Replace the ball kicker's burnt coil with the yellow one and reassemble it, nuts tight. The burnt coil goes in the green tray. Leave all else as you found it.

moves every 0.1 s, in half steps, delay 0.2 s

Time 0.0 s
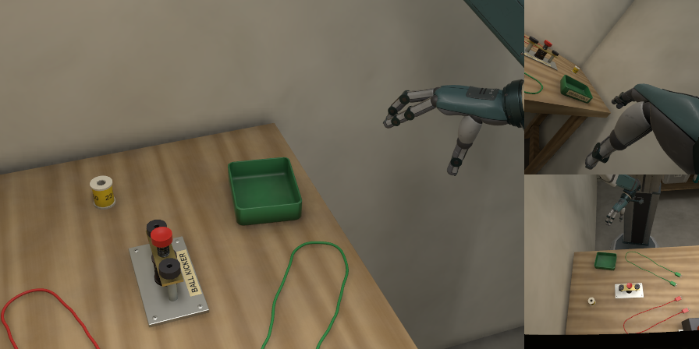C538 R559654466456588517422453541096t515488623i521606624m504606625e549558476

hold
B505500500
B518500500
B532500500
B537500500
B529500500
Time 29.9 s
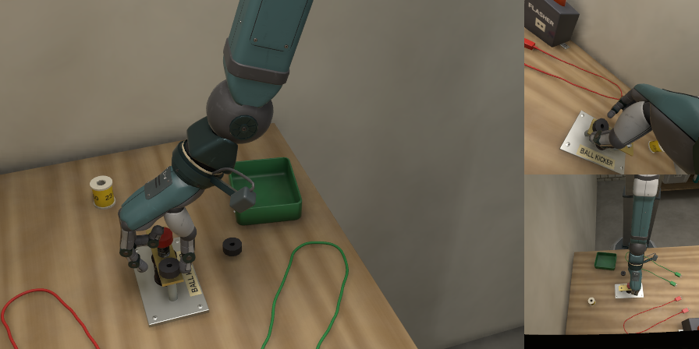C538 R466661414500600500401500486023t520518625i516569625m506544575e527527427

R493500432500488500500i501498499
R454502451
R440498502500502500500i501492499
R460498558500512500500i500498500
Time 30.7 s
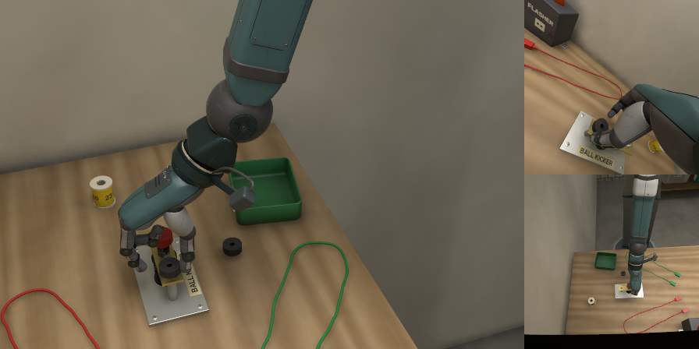C538 R468661415500600500401500487021t517521625i515569625m506544575e527525427

R493500432500486500500
R454502451501492498500i502488499
R442498504500502500500i501492499
R460498558500512500500i500498500
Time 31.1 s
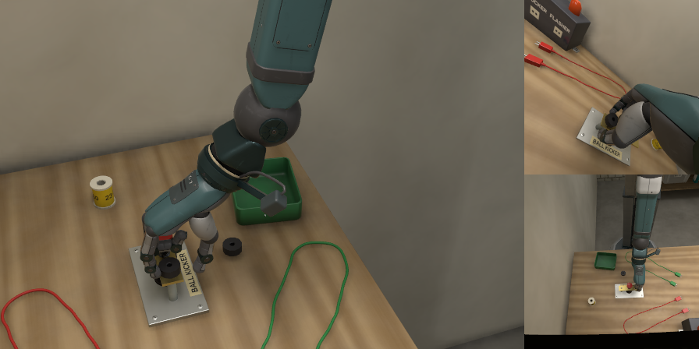C538 R472661408500600500402500481020t515525624i514575626m506544575e528525423

R505498567500512500500
R549500546499506502500t492508500i500501500
R561500493500496500500t495508499
R543500442500488500500t499502500
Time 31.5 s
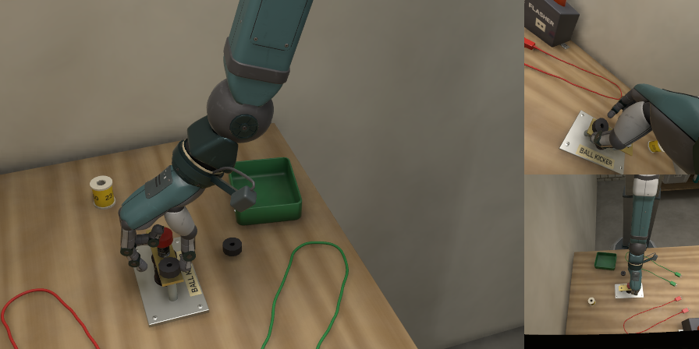C538 R466661414500600500401500486023t519518625i515569626m506544575e527527427

R493500432500488500500
R452502450t500499500i503487499
R440498502500502500500i501491499
R460498558500512500500i500498500
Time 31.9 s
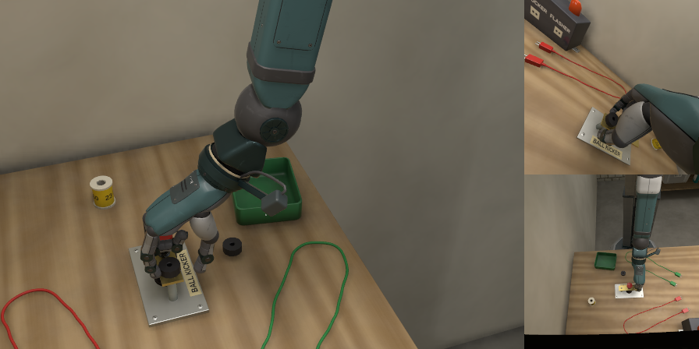C538 R473661408500600500402500481020t515525624i515576626m506544575e528525423

R507498568500512500500
R549498546t492507499
R558502494500496500500t494508499
R541502444500488500500t498502500
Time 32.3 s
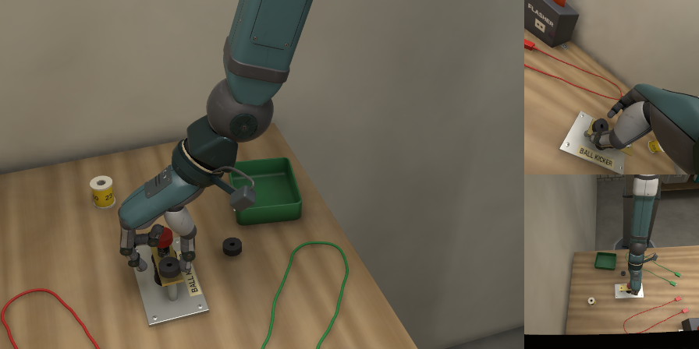C538 R466661414500600500401500486023t519518625i516569625m506544575e527527427

R495500433500486500500
R454502451501492498500i502488499
R440498502500502500500i501492499
R461500556500512500500t501500500i500498500
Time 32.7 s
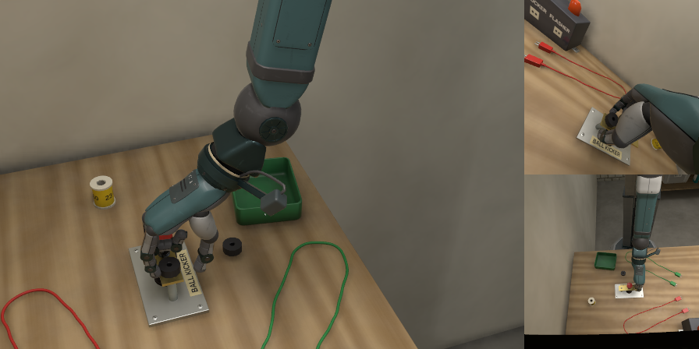C538 R472661408500600500402500481020t515524624i515575626m506544575e528525423

R505498567499512502500
R549498546t490508499
R559500495500496500500t494508499
R541500444500488500500t499502500
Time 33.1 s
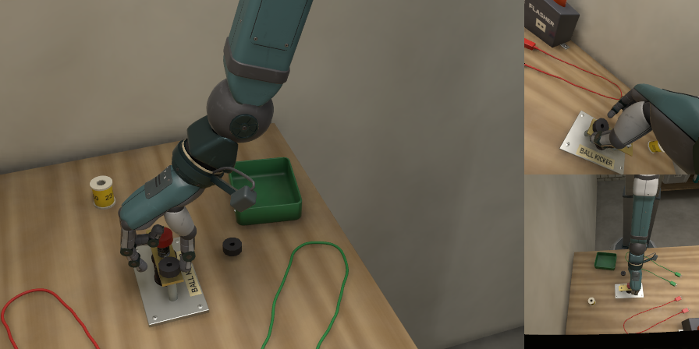C538 R466661414500600500401500486023t519518625i515569626m506544575e527527427

R493500432500488500500i501498499
R452502450501492498500i503488499
R441498501500502500500i501492499
R460500558500512500500i500498500
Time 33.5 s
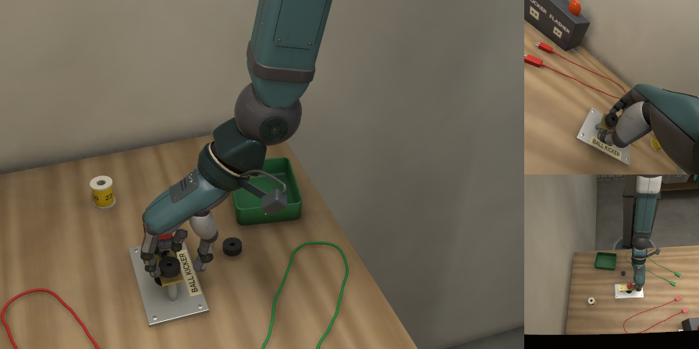C538 R472661408500600500402500481020t515524625i514575626m506544575e528525423

R481498562500512500500
R488500535t491507499
R490502510t493512498
R497502501t496509498
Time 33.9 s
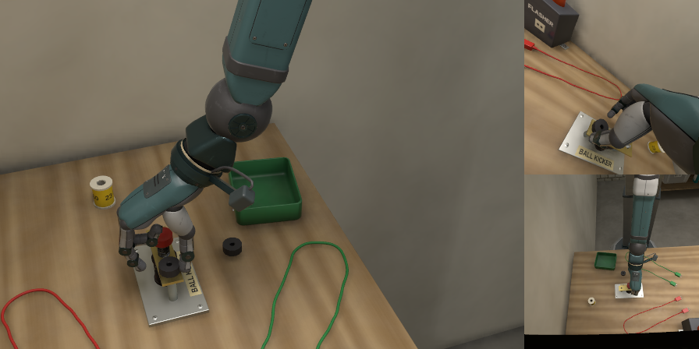C538 R465660414501600500401501486027t521515626i516569625m506544575e527527426

Rt497508498
R530498506
R566500514t501500500
R560502498500498500500t502497501
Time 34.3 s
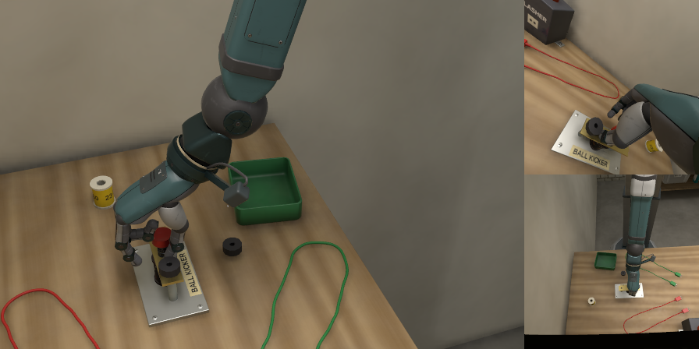C538 R464661415500600500401500486015t512527624i516569625m506544575e527527427

R523502470500494500500t502496501
R506500453500492500500t502497501
R517502446501490498500
R499502453501492498500i502491499
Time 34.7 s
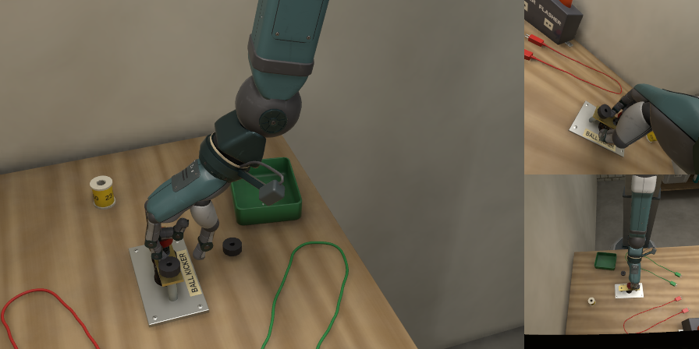C538 R473661415499600500401499485018t514526624i514574626m506544575e527524426

R452500467i501488498
R442498499500502500500i500494499
R475502529500506500500i500499500
R492500543500508500500i500502501
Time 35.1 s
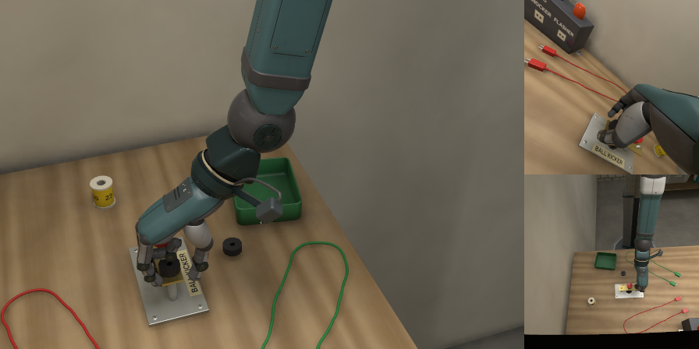C538 R469661406500600500402500480017t515524624i515569625m506544575e528526422

R484500547500510500500
R504500544t493505499
R547500530t493509499
R557500498500498500500
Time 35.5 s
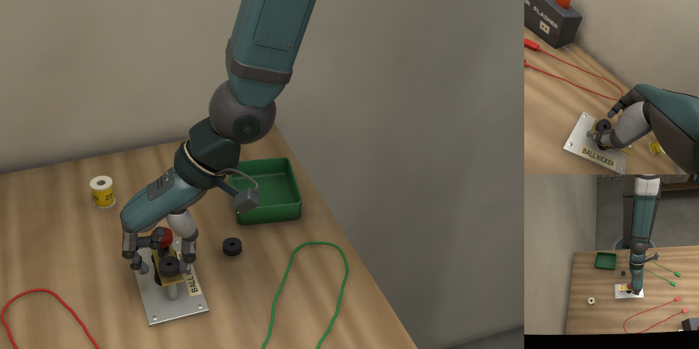C538 R466661413501600500401501485025t520517625i515569626m506544575e527527426

R527498468500494500500t499501500
R509498455500490500500t501499500
R518502449500490500500i502493499
R496502453500492500500i502489498
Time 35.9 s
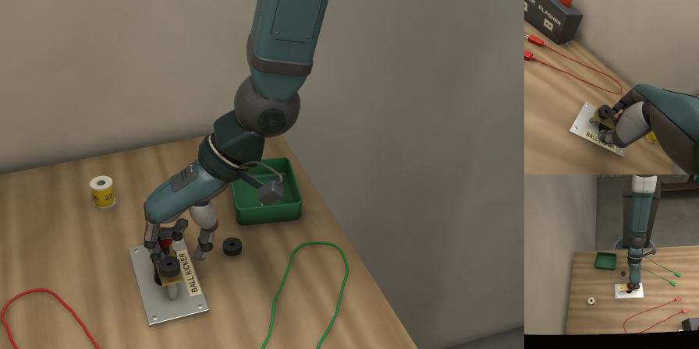C538 R473661414500600500401500485020t514525624i514575626m506544575e527524426

R452500467i502487498
R442498499500502500500i500494499
R474500531500506500500i500500501
R491498545500508500500i499503501
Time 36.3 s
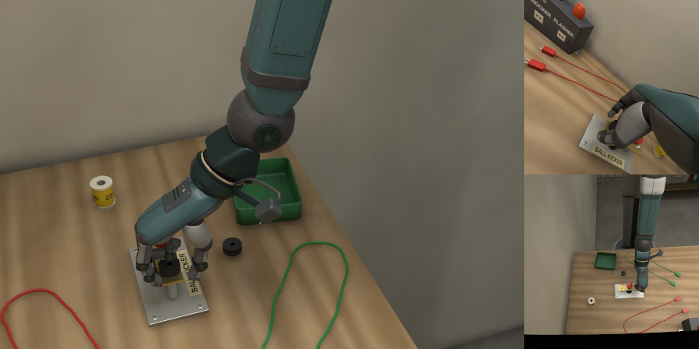C538 R469661405500600500402500480017t515524624i516568625m506544575e528526422

R484500547500510500500t494503500
R505500542
R550500530t494510499
R559500499500498500500t498505499
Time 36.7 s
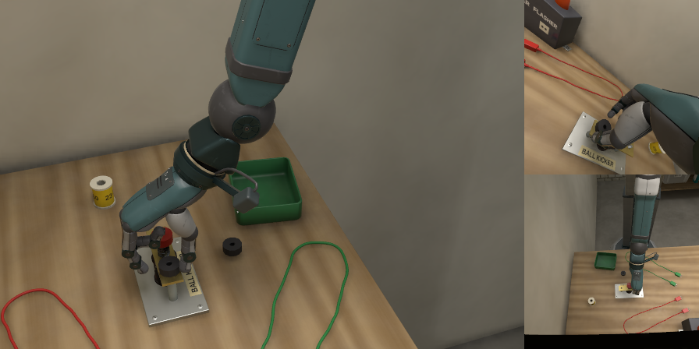C538 R466661413501600500401501485025t519516625i515569626m506544575e527527426

R526498469500494500500t500501500
R506500456500490500500
R517504451500490500500i502493499
R497502459500492500500t501499500i502490499
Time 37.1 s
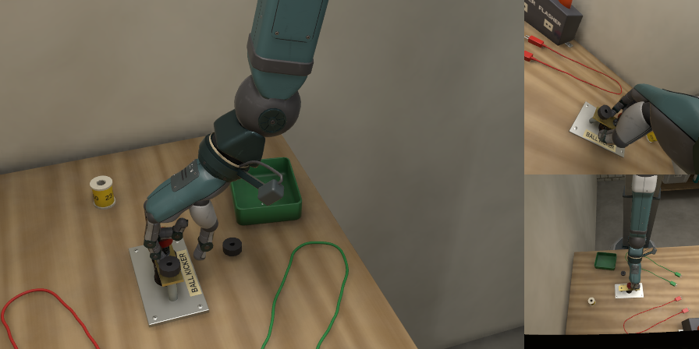C538 R472660413500600500401500484020t514525624i514576626m506544575e528524425

R452498471i501489499
R442498499500502500500i500496500
R475502529498506499500i499500500
R492500543500510500500i500502500
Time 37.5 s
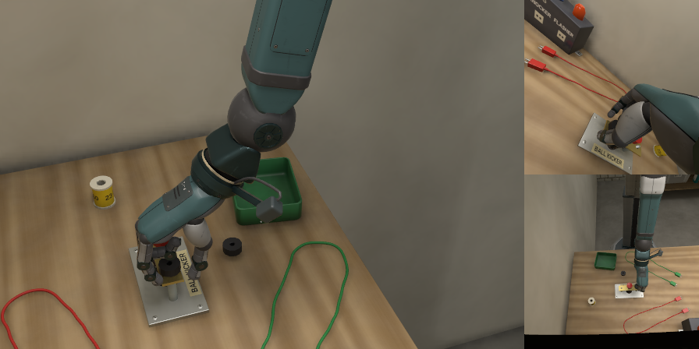C538 R467660406499600500402499480017t515524625i516568625m506544575e528527422

R484500547500510500500i500502500
R504500539t494507499
R550502527t497509499
R558500501500498500500t499504499
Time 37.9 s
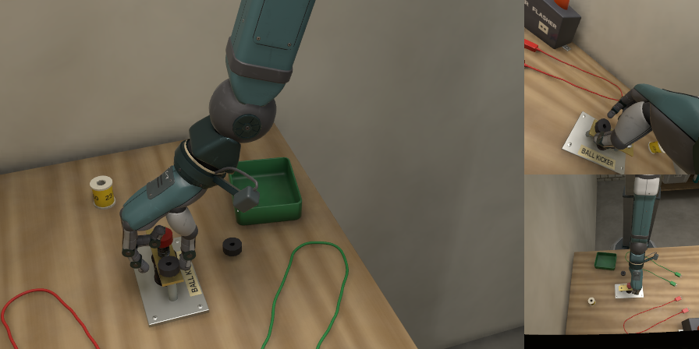C538 R466660413500600500401500486024t516517625i516569625m506544575e527527426

R527498472500494500500t501501500
R508500457500490500500t502499500
R518504449500490500500i501494499
R498502457500492500500i501490499
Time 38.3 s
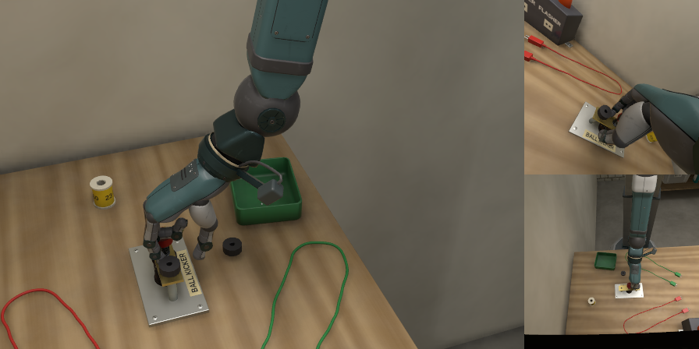C538 R473660414500600500401500485019t514525624i514575626m506544575e527524426

R450498473i501489498
R441498501500502500500i500496499
R473502528498508499500i499500500
R492500543500510500500i499502501
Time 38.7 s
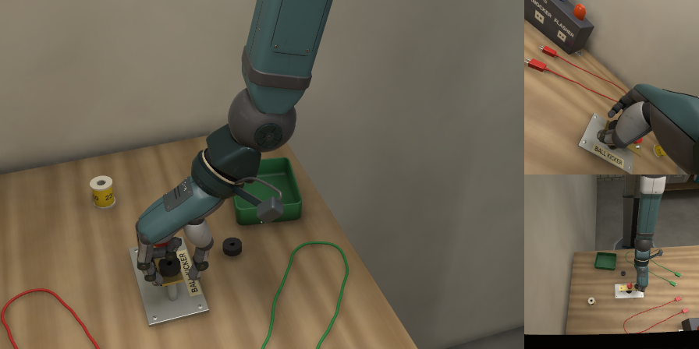C538 R467660406499600500402500480016t515524624i516568625m506544575e528527422

R484500547500508500500
R491500538500506500500t493506499
R517502517t496509499
R532502493502498501500t498505500
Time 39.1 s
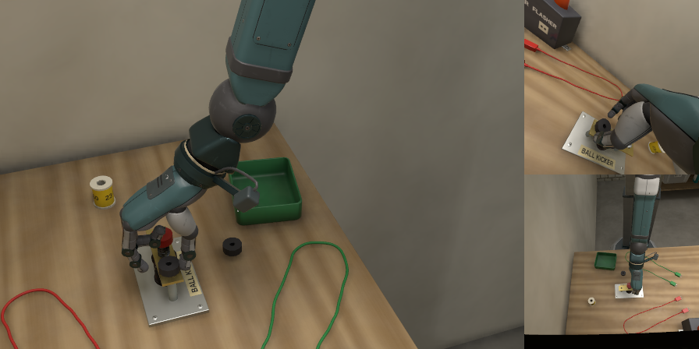C538 R466660413500600500401500485024t517517625i515570626m506544575e527527426

R524500473502494501500t500501500
R510502475500494500500t502499500
R502502487
hold
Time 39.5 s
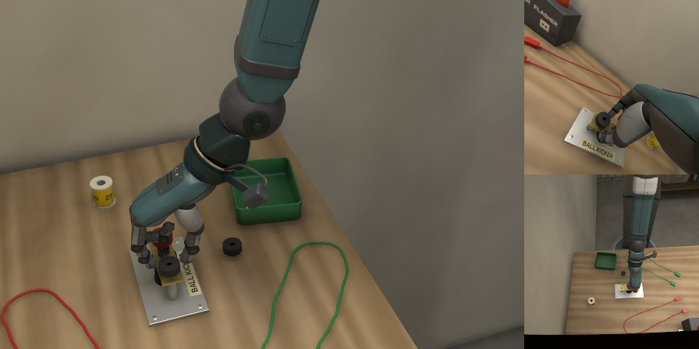C538 R469661413500600500401500484016t513525624i515570626m506544575e527526426

hold
hold
hold
Rt500504500i500494500
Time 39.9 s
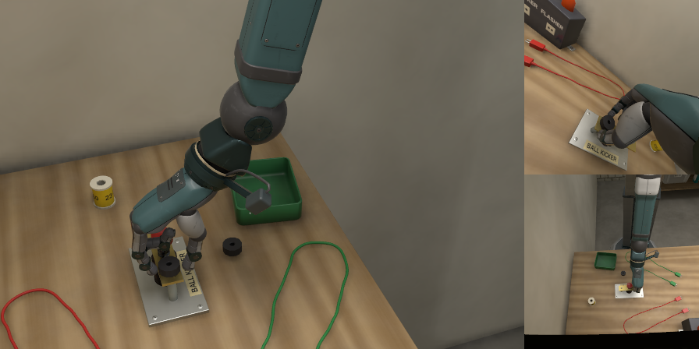C538 R469661411500600500401500483017t515524624i515570626m506544575e527526424

hold
R502498501t500504500i500493499
R502496501t500501500i500498499
R500496500t500503499i501493498m500500499
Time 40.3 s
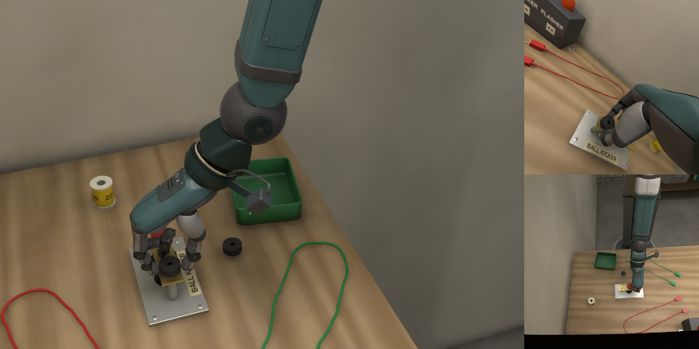C538 R469661411500600500401500483013t515527624i515567626m506544575e527526424

Rt501507498i502490497m500500497
hold
R500496500i501491498m500500497
R500486500m500500497
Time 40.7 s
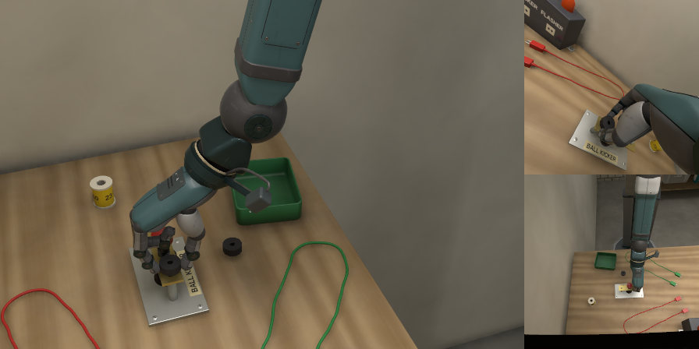C538 R469660411500600500401500483013t515527624i515565625m506544574e528525424

R503476502t501508498m500500497
R522480508m500500497
R545492516500502500500
R563504524i501492498m500500497
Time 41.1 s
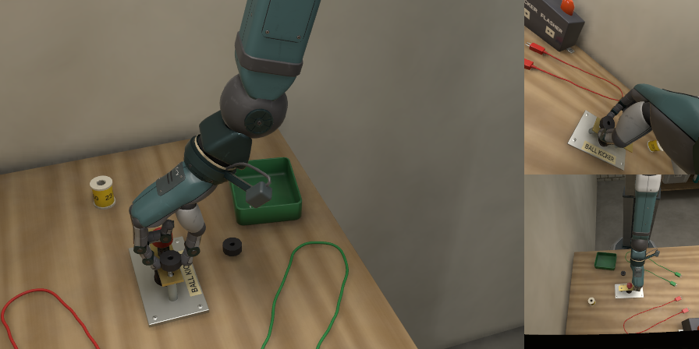C538 R470658411500600500401500483012t515527624i515564625m506544570e528523425

R573518528500504500500
R571538527500504500500m500500497
R562556526500504500500
R548562521m500500497
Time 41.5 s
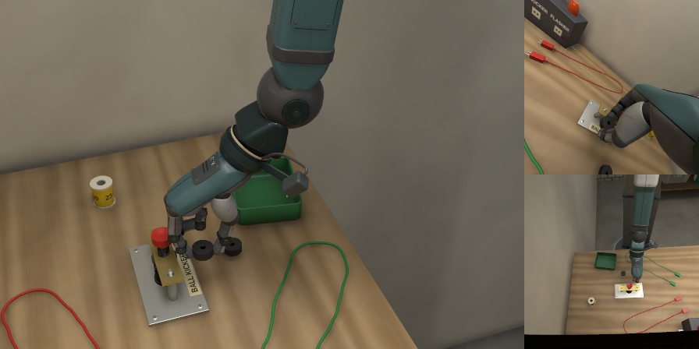C538 R481658415500600500401500485012t515527624i515564625m506544567e528520426

R533558516500502500500
R516546509500502500500
R505534503
R500518500
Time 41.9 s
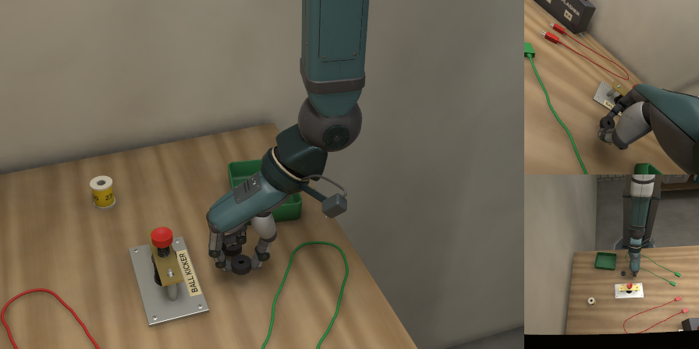C538 R492670419500600500401500487012t515527624i515564625m506544564e526529428

R500506500
hold
hold
Rt500504499i500496499
Rt500501500i500500501
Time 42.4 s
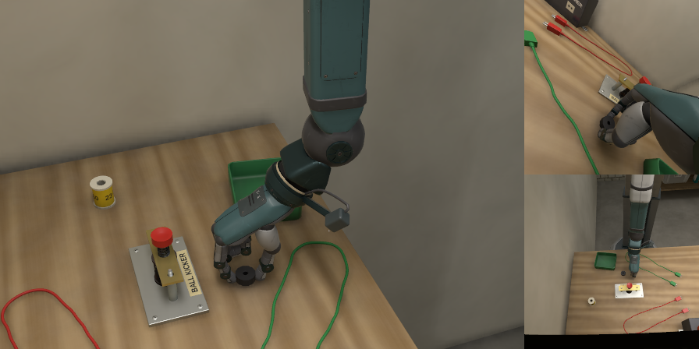C538 R493674420500600500401500488012t515527624i515564625m506544563e526534428

Rt500498500i500502500
Rt500496500i500504500
Rt500492500i500510499m500500502
Rt500492500i500511499m500497504
Rt500496500i500510499m500498507
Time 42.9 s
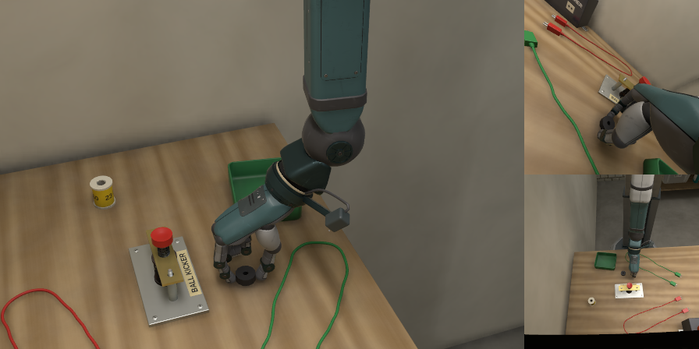C538 R493674420500600500401500488016t515524624i515566626m506544563e526534428

Ri500503500m500499507
R500486500i500499500m500501506
R500462500i500498501m500502504
R493434503
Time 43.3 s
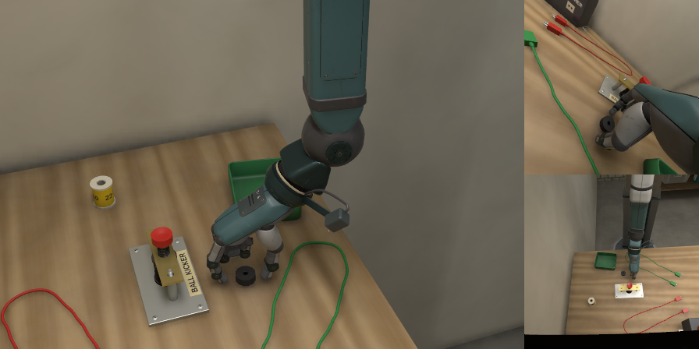C538 R493674420500600500401500488026t515518624i515577625m506542570e526533428

R480416508500502500500m500501502
R468412512500504500500i500499500
R463422515500504500500
R469446513501504498500
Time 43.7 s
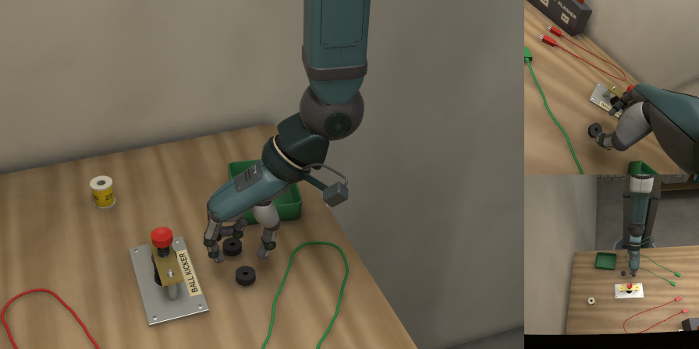C538 R491662420499600500401499488026t515518624i515576625m506543573e527522429

R484474506
hold
R500500500500500500500
hold
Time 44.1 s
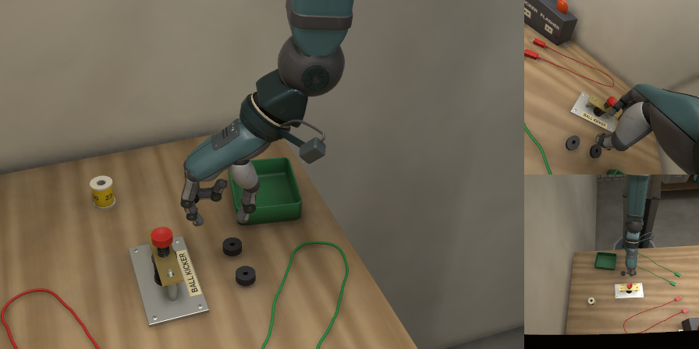C538 R485651423500600500400500490026t515518624i515575625m506543574e530512431

Ri500501501m500500501
Rt500493502i501509502m499501512
Rt500482502i502519501m499511532
Rt500474500i505522500m498540547
Rt500476497i504520497m500559538
